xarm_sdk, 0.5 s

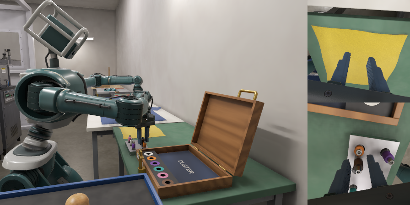R 418 -42 54, 0 1 -100, -88 -48 -1, 30. L 435 398 113, -2 -25 -97, 100 -6 -1, 30. Base. Camera 307 -991 387, 17 97 -15, 99 -17 1
right.set_servo_cartesian([418.4, -41.9, 54.1, -179.6, 0.7, -61.3])
right.set_gripper_position(232)
left.set_servo_cartesian([435.0, 397.9, 113.4, -179.5, 14.7, 86.6])
left.set_gripper_position(234)
base.move(0.0, 0.0, 0.0)

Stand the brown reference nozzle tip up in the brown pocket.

right.set_servo_cartesian([418.5, -42.0, 54.0, -179.6, 0.7, -61.3])
right.set_gripper_position(38)
left.set_servo_cartesian([435.0, 397.9, 113.4, -179.6, 14.7, 86.5])
base.move(-0.3, -0.1, 0.0)
